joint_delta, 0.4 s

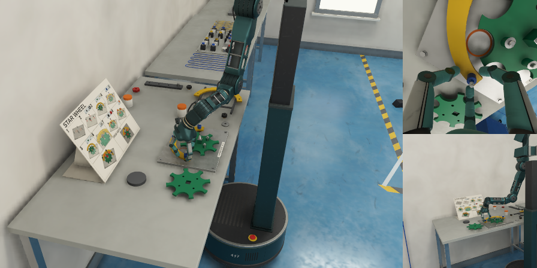R joints -74 14 83 -37 -80 -112, 256 374 44, 0 0 -100, -99 -12 0, 44, tips 0 -31 153, 26 15 152, -26 15 152. Torso joints 820. Base. Camera -112 1664 1053, 19 -81 -56, -97 -24 2

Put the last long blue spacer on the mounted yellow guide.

R499499530503476483497t500504499i500500500m500499501 B500500500
